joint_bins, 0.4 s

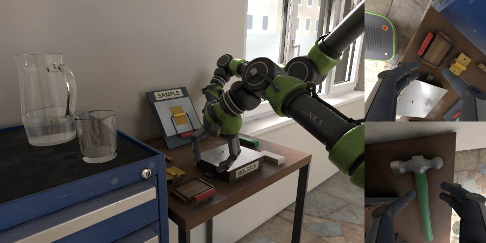R joints 22 35 62 42 -96 94, 655 -375 56, 0 3 -100, -37 -93 -3, 48, tips 0 -28 145, 12 39 147, -12 36 146. L joints -30 -10 125 -27 -71 -145, 452 72 85, 19 -2 -98, 98 10 19, 46, tips 0 44 146, 12 -19 147, -12 -19 146. Torso joints 638. Base. Camera 206 616 360, 50 -82 -28, -85 -52 -2

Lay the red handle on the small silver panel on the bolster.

127 130 124 128 130 126 78 128 128 128 128 123 128 128 126 128 141 110 135 148 169 93 58 128 117 128 128 128 128 128 128 128 128 128 128 128
